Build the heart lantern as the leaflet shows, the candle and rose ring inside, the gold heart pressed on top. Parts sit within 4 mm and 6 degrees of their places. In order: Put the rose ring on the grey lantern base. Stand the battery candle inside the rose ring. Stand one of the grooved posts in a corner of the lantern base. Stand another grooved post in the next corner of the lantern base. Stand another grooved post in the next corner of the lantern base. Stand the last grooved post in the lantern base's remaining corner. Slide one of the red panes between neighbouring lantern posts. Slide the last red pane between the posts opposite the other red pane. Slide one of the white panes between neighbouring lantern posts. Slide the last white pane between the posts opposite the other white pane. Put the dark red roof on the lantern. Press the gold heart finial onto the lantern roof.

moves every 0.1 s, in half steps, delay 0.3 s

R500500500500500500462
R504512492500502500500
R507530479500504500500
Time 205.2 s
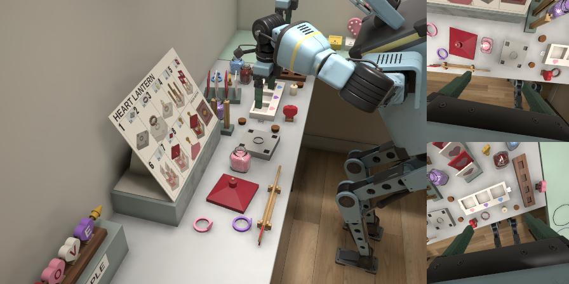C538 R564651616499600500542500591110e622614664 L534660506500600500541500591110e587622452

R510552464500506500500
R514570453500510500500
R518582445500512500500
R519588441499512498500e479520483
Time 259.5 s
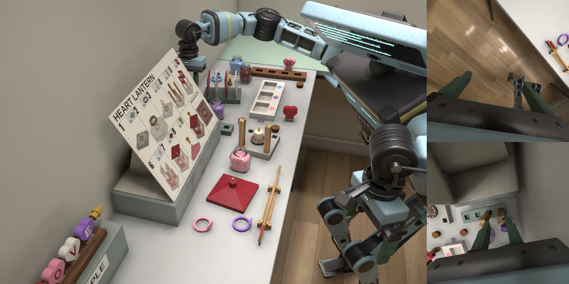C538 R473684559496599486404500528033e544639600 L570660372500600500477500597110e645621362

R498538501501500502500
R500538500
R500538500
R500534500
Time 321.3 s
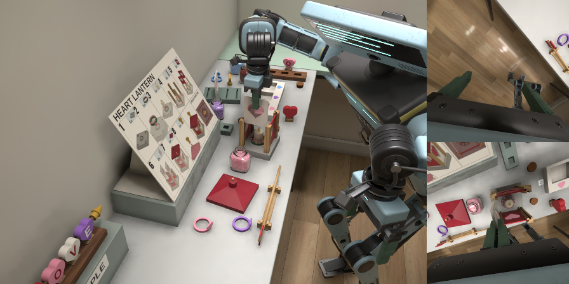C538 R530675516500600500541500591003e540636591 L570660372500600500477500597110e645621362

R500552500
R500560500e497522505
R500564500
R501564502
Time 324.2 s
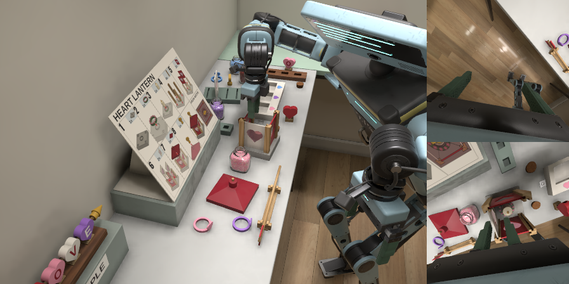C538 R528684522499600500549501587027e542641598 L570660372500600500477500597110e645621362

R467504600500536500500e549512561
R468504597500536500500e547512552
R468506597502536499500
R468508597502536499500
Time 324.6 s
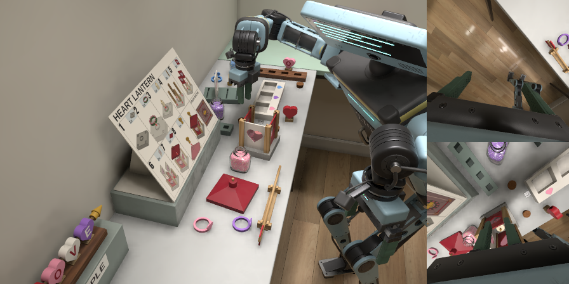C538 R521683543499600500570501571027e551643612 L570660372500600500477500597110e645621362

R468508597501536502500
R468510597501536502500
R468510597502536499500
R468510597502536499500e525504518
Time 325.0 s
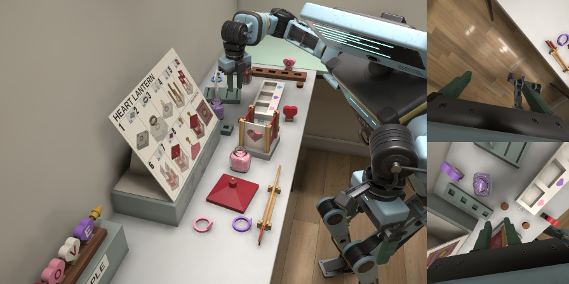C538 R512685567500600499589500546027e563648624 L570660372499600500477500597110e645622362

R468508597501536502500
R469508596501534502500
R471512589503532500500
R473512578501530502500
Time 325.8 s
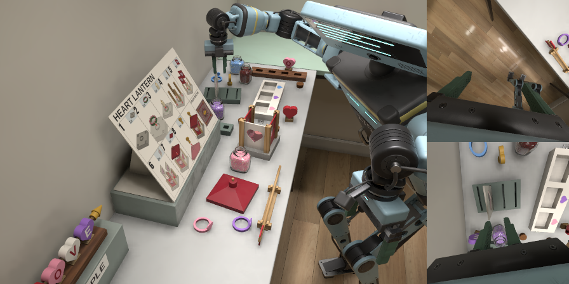C538 R499689607500600500600500496027e571651630 L570660372500600500477500597110e645621362

hold
hold
hold
hold
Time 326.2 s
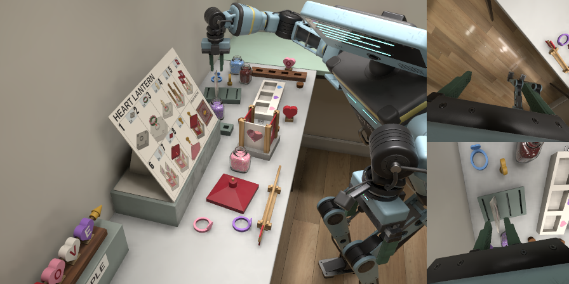C538 R497691613499600500599501489027e571652630 L570660372500600500477500597110e645621362

hold
R500512500
R499526498
R499540498
R500546500
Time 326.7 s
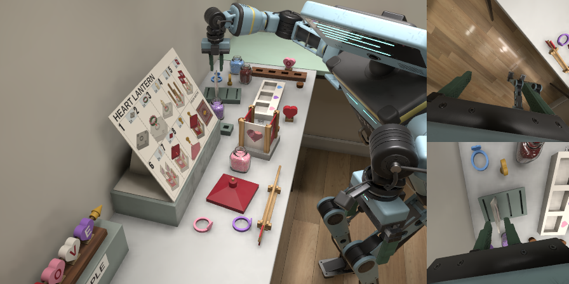C538 R497692613499600500599501490027e571652630 L570660372500600500477500597110e645621362

R501542502500502500500
R500532500
R500522500
R500518500
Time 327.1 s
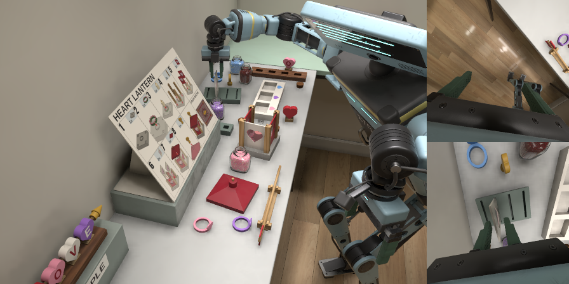C538 R497701613500600500599500489027e572654631 L570660372500600500477500597110e645621362

R500512500
R500506500
hold
hold
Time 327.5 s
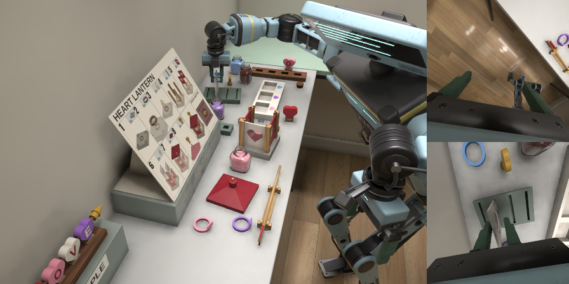C538 R497705613499600500599501489027e572655631 L570660372500600500477500597110e645621362

R500500500500500500473
hold
hold
hold
hold
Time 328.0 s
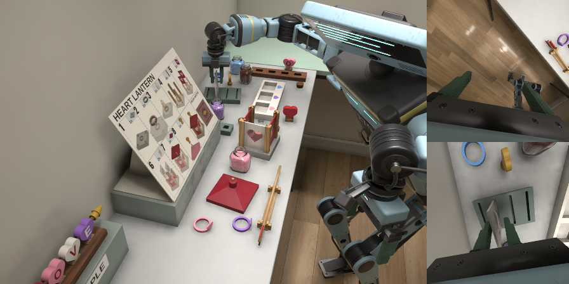C538 R497705613499600500599501489015e572655631 L570660372500600500477500597110e645621362

hold
R500476500
R500450500e495482497 Le500500500
R499424498499498498500
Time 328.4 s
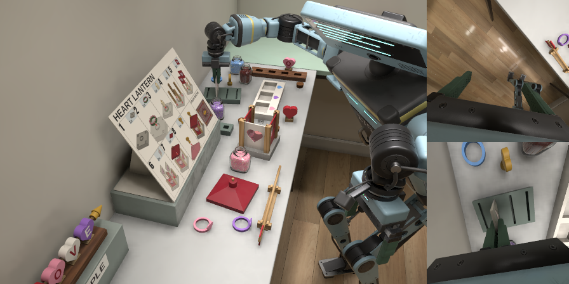C538 R497705613499600500599501489003e572655631 L570660372500600500477500597110e645621362

R501410494
R506412488500496500500
R513424477502490499500
R523442456502480499500
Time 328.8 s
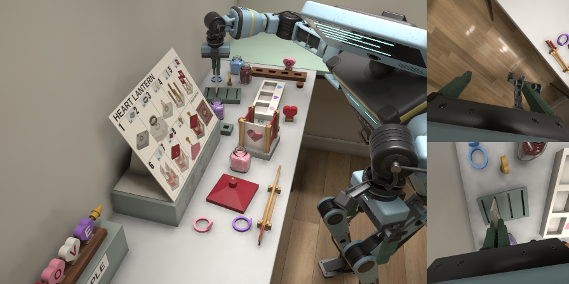C538 R497692612500600499599500490003e571652630 L570660372500600500477500597110e645621362

R533458435500470500500
R542470421499462498500
R550476412499458498500e502488499
R552478405499456498500e496486495
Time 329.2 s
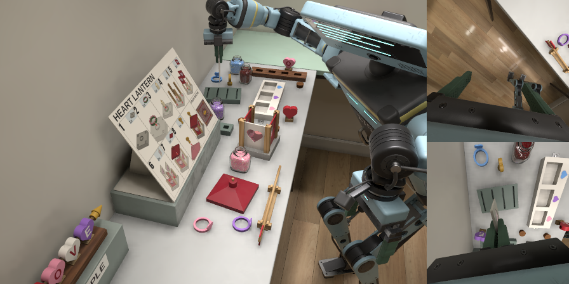C538 R502676603500600501600500504003e570648629 L570660372500600500477500597110e645621362

R551478403499454498500e491486492
R551480403499454498500
R552480405499456498500
R552480405499456498500
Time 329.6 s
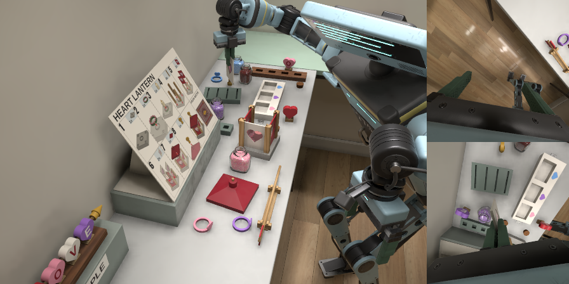C538 R512672586500600501595500532003e569646629 L570660372500600500477500597110e645621362

R551482403499454498500
R552486402499454498500e466472463
R551490403499456498500e466468461
R549496410497460500500
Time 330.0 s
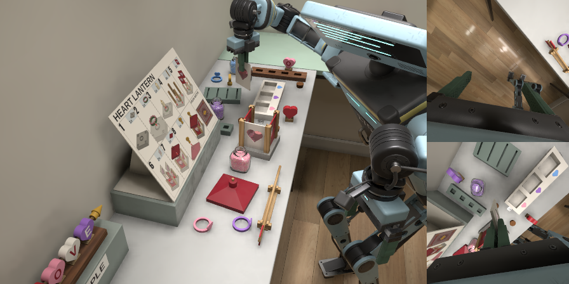C538 R523667565500600501578500562003e564643624 L570660372500600500477500597110e645621362

R543504422497464500500
R532510441499472498500
R522512457499480498500
R513512474499488498500
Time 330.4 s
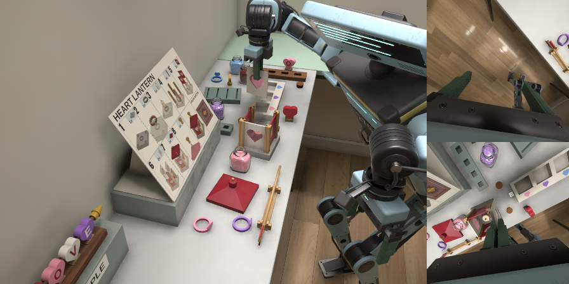C538 R534666545499600501554500584003e557637616 L570660372500600500477500597110e645621362

R509508485500492500500
R504504492
hold
hold
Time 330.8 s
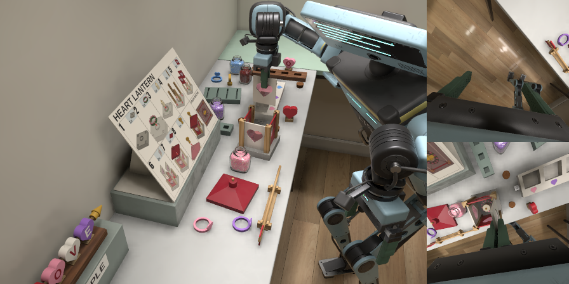C538 R539668537500600501542499591003e552636610 L570660372500600500477500597110e645621362

hold
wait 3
R500506503
R501512504498500501500
R502514503
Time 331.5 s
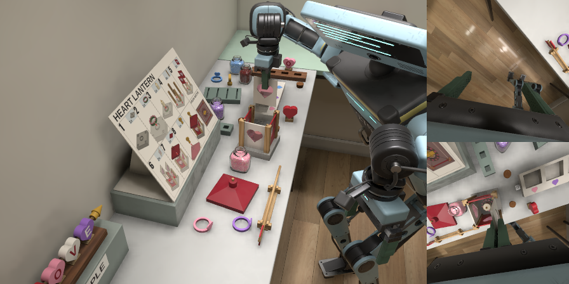C538 R539669536500600501541499591003e551636609 L570660372500600500477500597110e645621362

R501512502
R500510500
R500508500498500501500
R500508500
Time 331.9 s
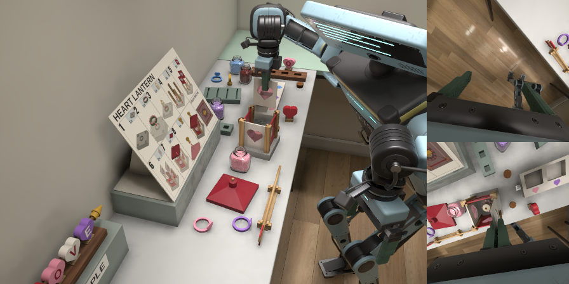C538 R539671537499600500541500591003e552637610 L570660372500600500477500597110e645621362

R500508500
R500508500
R500508500
R500508500
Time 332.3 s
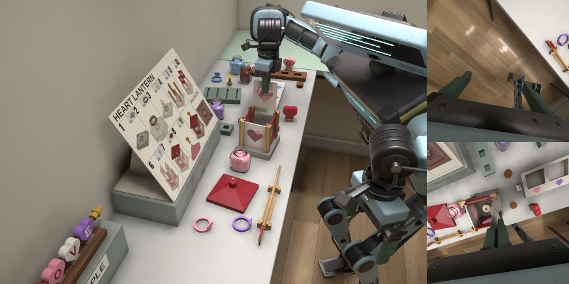C538 R539673537499600499541501591003e552638611 L570660372500600500477500597110e645621362

R500508500
hold
hold
hold
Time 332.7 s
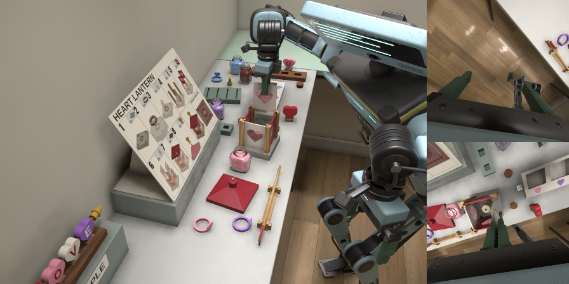C538 R539675537499600499541501591003e552639611 L570660372500600500477500597110e645621362

R500516500e503502508
R500536500e503508508
R500550500
R500560500
R501564502
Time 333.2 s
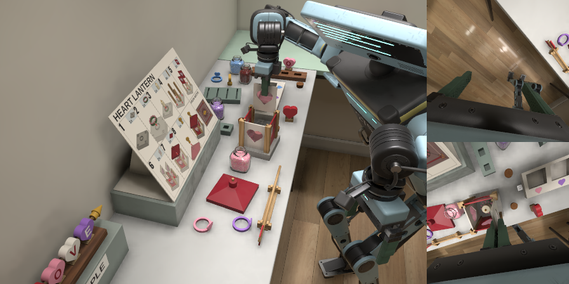C538 R539678537499600499541501591003e552640612 L570660372500600500477500597110e645621362

R501564502
R500554500
R500544500
R501532502500502500500
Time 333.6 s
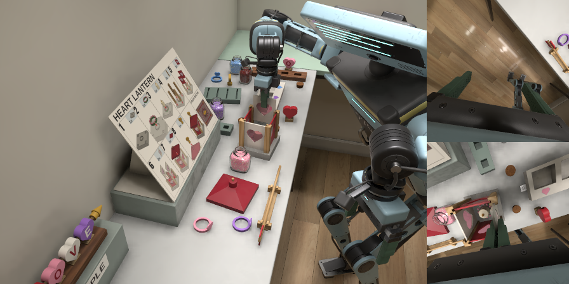C538 R539689537499600499541501591003e552645613 L570660372500600500477500597110e645621362

R501522502
R501516502
R501510502
R501506502
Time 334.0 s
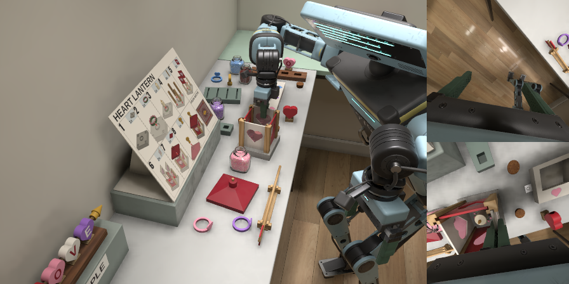C538 R539699537498600498542502591003e552650614 L570660372500600500477500597110e645621362

hold
hold
R501508502502500499517
hold
R500502500
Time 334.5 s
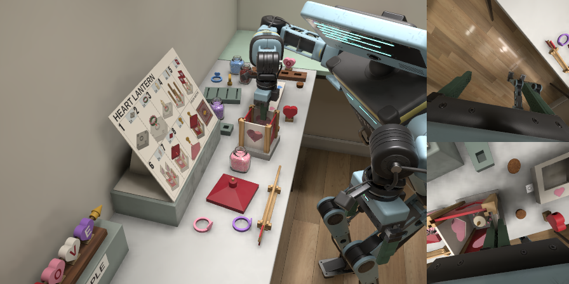C538 R539701537498600498542502591003e552650614 L570660372500600500477500597110e645621362

hold
hold
hold
R499478498500500500526e502482499 Le500498500
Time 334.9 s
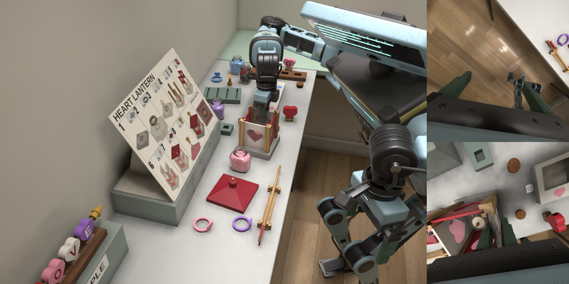C538 R539701537499600499542501591020e551651614 L570660372500600500477500597110e645621362

R498454497
R495438491
R492434483
R488444472
R481462457
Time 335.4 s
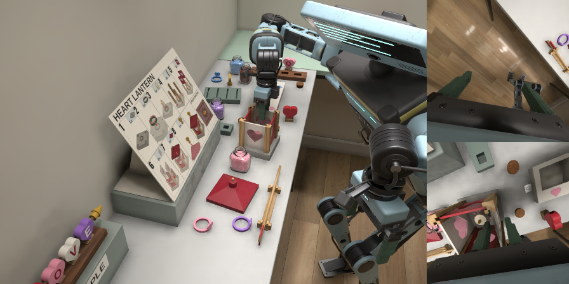C538 R539697537499600499542501591038e552648613 L570660372500600500477500597110e645621362

R470476434e462478436
R464488416502502499500e456478420
R460498409e459482413
R459502407
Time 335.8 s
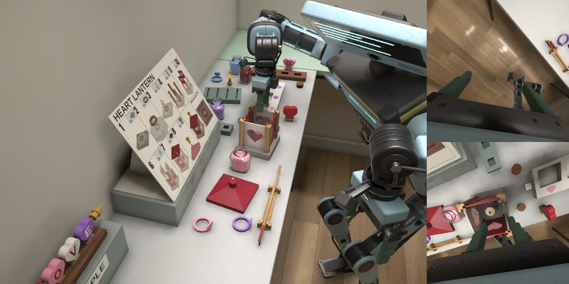C538 R536685530499600499542501591046e547642606 L570660372500600500477500597110e645621362

R459506407
R459514407
R459522407
R459526410500502500500
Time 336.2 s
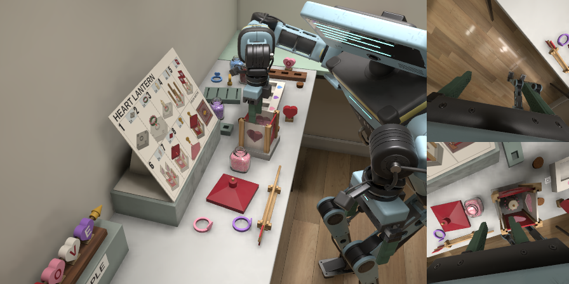C538 R527683509500600500543500590046e537638582 L570660372500600500477500597110e645621362

R460530412
R461532413
R464532419
R468530428
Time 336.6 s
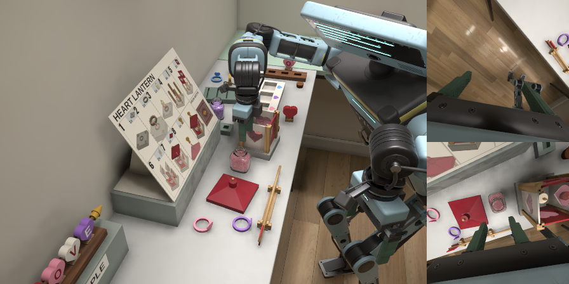C538 R519687491500600500543500590046e533640566 L570660372500600500477500597110e645621362

R475526443
R480522459
R487514474
R492508486
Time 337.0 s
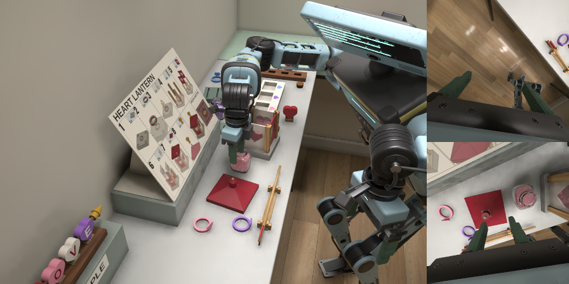C538 R512693473501600500543499590046e533644547 L570660372500600500477500597110e645621362

R495504494
R499502498
hold
hold
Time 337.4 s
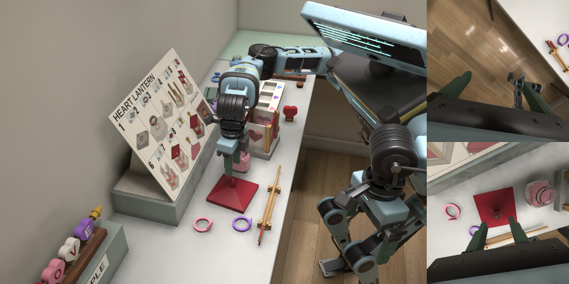C538 R509697466500600500543500590046e534646539 L570660372500600500477500597110e645621362

hold
R502514499500502500500e500500500
R502530499
R503544498
R500552497
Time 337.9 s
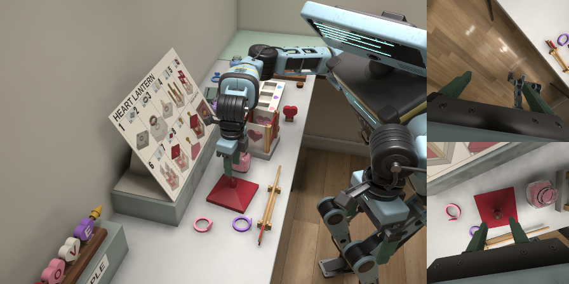C538 R509697466500600500543500590046e534647539 L570660372500600500477500597110e645621362

R502548499
R500536500498500501500
R500526500
R500518500
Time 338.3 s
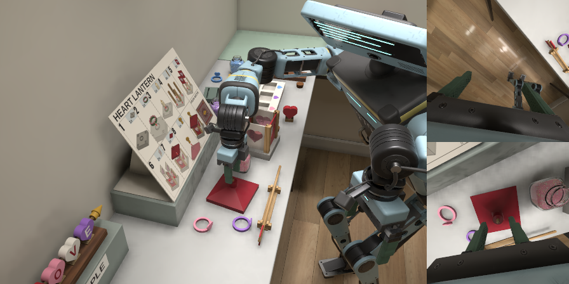C538 R509706466500600500544500590046e534650538 L570660372500600500477500597110e645621362

R500512500
R500508500
hold
hold
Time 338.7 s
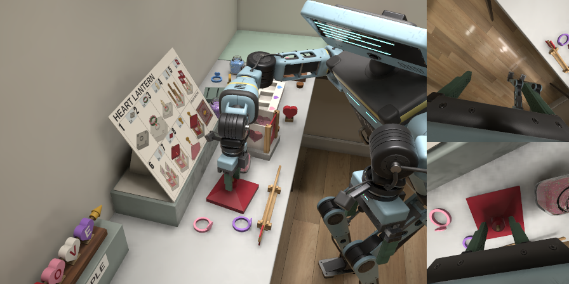C538 R509712465500600499544501590046e534654539 L570660372500600500477500597110e645621362

hold
R500500500500500500460
R500500500500500500460
R500500500500500500460
hold
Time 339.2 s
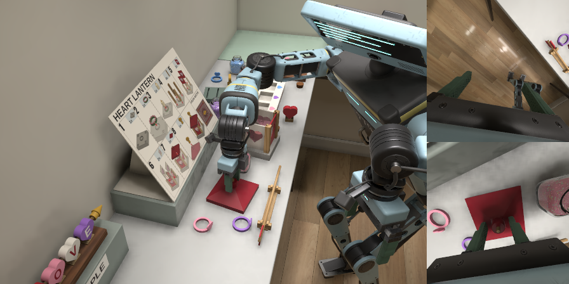C538 R509713465500600499544501590046e534654539 L570660372500600500477500597110e645621362

hold
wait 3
R500480500
R500454500
R500430500
